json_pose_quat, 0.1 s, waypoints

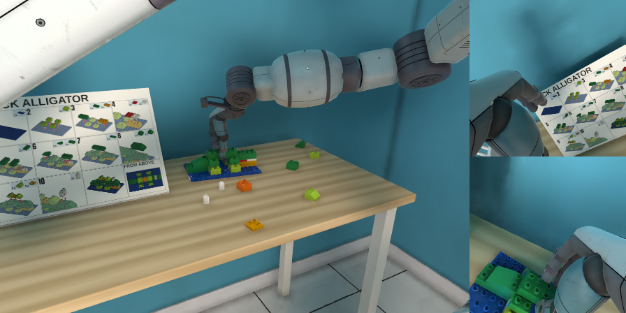R 755 -62 809, 3 -1 -100, 97 -25 3, 25, tips 21 35 153, 30 80 154, 5 81 154. L 633 451 1133, 0 0 -100, -100 0 0, 119, tips 21 14 152, 30 -130 154, 6 -130 154. Base. Camera -151 461 1199, 78 -50 -37, -53 -85 1
{"right": {"position": [0.755, -0.062, 0.809], "rotation": [0.013, 0.790, 0.613, 0.012], "gripper": 0.025, "thumb": [0.021, 0.035, 0.153], "index": [0.030, 0.080, 0.154], "middle": [0.005, 0.081, 0.154]}, "left": {"position": [0.633, 0.451, 1.133], "rotation": [0.001, -0.707, 0.707, -0.001], "gripper": 0.119, "thumb": [0.021, 0.014, 0.152], "index": [0.030, -0.130, 0.154], "middle": [0.006, -0.130, 0.154]}, "base": [0.000, 0.000, 0.000]}

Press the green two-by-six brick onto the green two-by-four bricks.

{"right": {"position": [0.754, -0.063, 0.793], "rotation": [0.012, 0.790, 0.613, 0.006], "gripper": 0.011, "thumb": [0.024, 0.063, 0.144], "index": [0.029, 0.061, 0.148], "middle": [0.006, 0.071, 0.151]}, "left": {"position": [0.637, 0.451, 1.132], "rotation": [-0.002, -0.707, 0.707, -0.002]}}
